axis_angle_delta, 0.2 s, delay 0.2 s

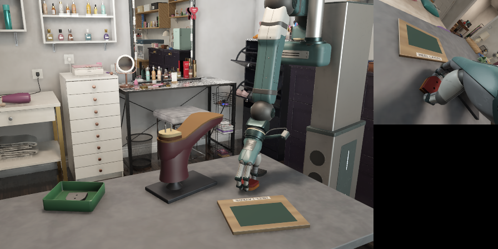R -91 535 15, 0 1 -100, -25 97 1, 48, tips 15 13 124, 21 76 125, 4 77 125. Base. Camera -704 1312 473, 73 -63 -26, -65 -76 -1

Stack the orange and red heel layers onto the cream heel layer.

position: 0.2 0.0 6.0; rotation: 0.47 -0.77 -0.43 0.2; gripper: 3.3; thumb: 0.1 1.2 -0.1; index: 0.0 -0.8 -0.1; middle: 0.0 -0.5 -0.1
base: 0.0 0.0 0.0
